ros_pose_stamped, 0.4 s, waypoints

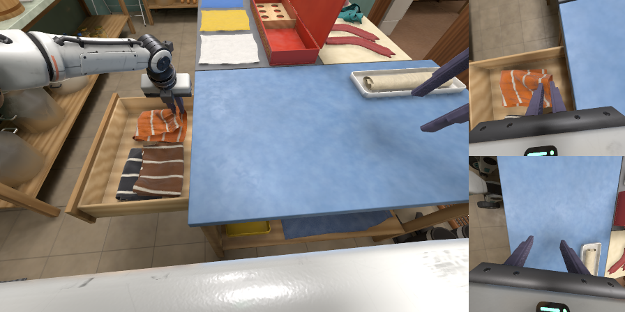R 394 -403 991, 25 5 -97, 95 -18 24, 71. L 674 147 776, 34 4 -94, 0 -100 -4, 16. Base. Head -5 56. Camera 141 -6 1249, 56 -5 -83, -9 -100 0
right_pose: {position: {x: 0.3936, y: -0.4035, z: 0.9911}, orientation: {x: 0.759, y: 0.638, z: 0.113, w: 0.063}}
right_gripper: {position: 0.0709}
left_pose: {position: {x: 0.6738, y: 0.1467, z: 0.7763}, orientation: {x: -0.984, y: 0.005, z: -0.174, w: 0.021}}
left_gripper: {position: 0.0163}
base: {forward: 0.0000, left: 0.0000, turn_left: 0.000}
head: {pan: -0.087, tilt: 0.977}

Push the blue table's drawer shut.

right_pose: {position: {x: 0.3937, y: -0.4035, z: 0.9911}, orientation: {x: 0.759, y: 0.638, z: 0.113, w: 0.064}}
left_pose: {position: {x: 0.6686, y: 0.1572, z: 0.8048}, orientation: {x: -0.985, y: 0.018, z: -0.174, w: 0.006}}
